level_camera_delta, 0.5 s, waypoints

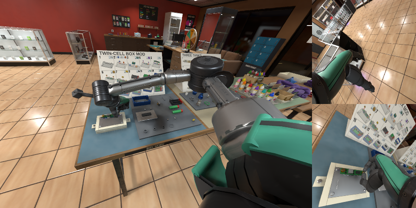R -155 364 395, 1 100 6, 7 -6 100, 0, tips 17 37 106, 19 56 108, 7 45 62, -10 43 56, -22 42 51. L -543 102 -3, 0 100 0, 95 0 -31, 96, tips 15 12 123, 21 -106 124, 4 -106 125, -13 -107 122, -28 -104 102. Base. Head -40 30. Camera 400, 5 58 81, 100 -9 0

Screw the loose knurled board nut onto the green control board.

R500500500500500500505t500495500i499505500m500499501r500500500l500500500 L500500500
